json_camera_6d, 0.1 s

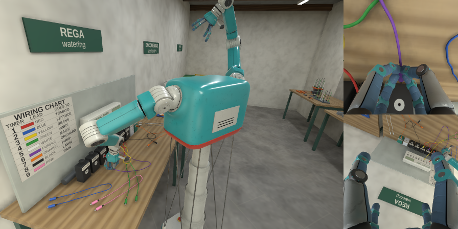R 177 -520 1079, -60 59 54, -60 12 -79, 126, tips 0 -73 123, 72 0 123, 0 72 123, -72 0 123. L -388 340 1089, -27 88 40, 55 48 -69, 6, tips 0 7 121, 8 0 122, 0 -13 124, -13 0 124. Base. Camera 777, 5 -93 -36
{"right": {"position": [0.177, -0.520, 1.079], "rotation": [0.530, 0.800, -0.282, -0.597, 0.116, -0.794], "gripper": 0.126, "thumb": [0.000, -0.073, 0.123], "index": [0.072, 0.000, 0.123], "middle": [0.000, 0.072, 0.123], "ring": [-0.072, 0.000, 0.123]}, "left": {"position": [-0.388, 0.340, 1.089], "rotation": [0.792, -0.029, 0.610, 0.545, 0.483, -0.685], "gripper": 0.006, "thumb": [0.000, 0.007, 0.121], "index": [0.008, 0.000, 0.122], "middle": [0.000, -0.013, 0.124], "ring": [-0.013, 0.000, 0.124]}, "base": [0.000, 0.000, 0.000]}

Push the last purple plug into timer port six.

{"right": {"position": [0.177, -0.520, 1.079], "rotation": [0.529, 0.800, -0.281, -0.597, 0.116, -0.794], "gripper": 0.126, "thumb": [0.000, -0.073, 0.123], "index": [0.072, 0.000, 0.123], "middle": [0.000, 0.072, 0.123], "ring": [-0.072, 0.000, 0.123]}, "left": {"position": [-0.387, 0.329, 1.085], "rotation": [0.792, -0.029, 0.610, 0.545, 0.483, -0.685], "gripper": 0.000, "thumb": [0.000, -0.005, 0.113], "index": [-0.012, 0.000, 0.107], "middle": [0.000, 0.014, 0.106], "ring": [0.013, 0.000, 0.107]}, "base": [0.000, 0.000, 0.000]}
